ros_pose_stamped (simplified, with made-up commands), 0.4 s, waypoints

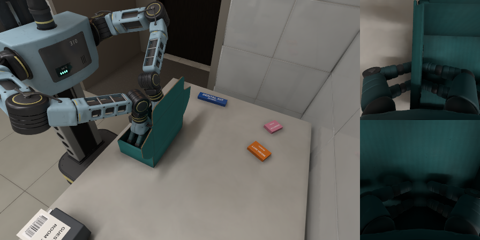R 479 -26 -6, 0 0 -100, 6 -100 0, 22, tips 18 -19 108, 19 19 108, -19 19 108, -19 -19 108. L 515 116 9, 35 9 -93, 10 -99 -6, 5, tips 19 9 105, 19 -12 107, -19 -12 107, -19 8 104. Base. Camera 865 -425 684, -33 61 -72, 86 50 4
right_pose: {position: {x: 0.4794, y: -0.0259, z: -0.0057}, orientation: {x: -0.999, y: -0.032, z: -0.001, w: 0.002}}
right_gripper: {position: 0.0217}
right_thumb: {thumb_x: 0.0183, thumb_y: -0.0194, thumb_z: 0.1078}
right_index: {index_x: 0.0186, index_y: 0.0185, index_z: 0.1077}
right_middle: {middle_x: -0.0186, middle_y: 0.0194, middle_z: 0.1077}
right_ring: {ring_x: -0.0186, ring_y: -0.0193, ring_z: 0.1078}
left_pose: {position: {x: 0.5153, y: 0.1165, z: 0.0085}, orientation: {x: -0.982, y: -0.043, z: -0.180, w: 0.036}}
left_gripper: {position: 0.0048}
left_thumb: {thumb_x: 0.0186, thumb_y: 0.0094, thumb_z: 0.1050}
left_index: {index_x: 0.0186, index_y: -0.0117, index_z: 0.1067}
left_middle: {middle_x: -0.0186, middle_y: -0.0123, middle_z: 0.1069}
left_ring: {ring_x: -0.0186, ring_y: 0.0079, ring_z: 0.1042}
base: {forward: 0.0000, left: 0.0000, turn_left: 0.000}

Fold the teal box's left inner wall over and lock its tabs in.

right_pose: {position: {x: 0.4794, y: -0.0275, z: -0.0173}, orientation: {x: -0.999, y: -0.034, z: 0.001, w: 0.002}}
right_gripper: {position: 0.0207}
right_thumb: {thumb_x: 0.0182, thumb_y: -0.0181, thumb_z: 0.1084}
right_index: {index_x: 0.0186, index_y: 0.0168, index_z: 0.1072}
right_middle: {middle_x: -0.0186, middle_y: 0.0176, middle_z: 0.1076}
right_ring: {ring_x: -0.0186, ring_y: -0.0171, ring_z: 0.1077}
left_pose: {position: {x: 0.5174, y: 0.1157, z: 0.0134}, orientation: {x: -0.980, y: -0.036, z: -0.195, w: 0.024}}
left_gripper: {position: 0.0004}
left_thumb: {thumb_x: 0.0186, thumb_y: 0.0044, thumb_z: 0.1000}
left_index: {index_x: 0.0186, index_y: 0.0023, index_z: 0.0937}
left_middle: {middle_x: -0.0186, middle_y: 0.0029, middle_z: 0.0927}
left_ring: {ring_x: -0.0186, ring_y: -0.0026, ring_z: 0.0952}
base: {forward: 0.0000, left: 0.0001, turn_left: 0.000}
